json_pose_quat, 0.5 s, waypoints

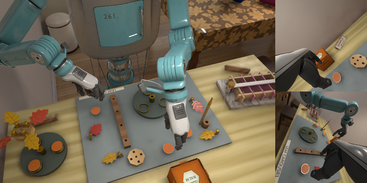R 400 -179 131, 0 0 -100, 58 81 0, 39, tips 15 10 125, 15 84 125, 6 44 75. L 633 39 130, 0 0 -100, -100 -1 0, 39, tips 15 -10 125, 15 -84 125, 6 -43 75. Base. Camera 874 -144 715, -60 17 -78, 29 96 -1
{"right": {"position": [0.400, -0.179, 0.131], "rotation": [0.000, -0.305, -0.952, 0.000], "gripper": 0.039, "thumb": [0.015, 0.010, 0.125], "index": [0.015, 0.084, 0.125], "middle": [0.006, 0.044, 0.075]}, "left": {"position": [0.633, 0.039, 0.130], "rotation": [0.001, 0.712, -0.702, 0.001], "gripper": 0.039, "thumb": [0.015, -0.010, 0.125], "index": [0.015, -0.084, 0.125], "middle": [0.006, -0.043, 0.075]}, "base": [0.000, 0.000, 0.000]}

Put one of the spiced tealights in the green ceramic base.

{"right": {"position": [0.400, -0.180, 0.062], "middle": [0.006, 0.043, 0.074]}, "left": {"position": [0.632, 0.040, 0.060], "rotation": [0.000, 0.712, -0.703, 0.001], "middle": [0.006, -0.043, 0.074]}}
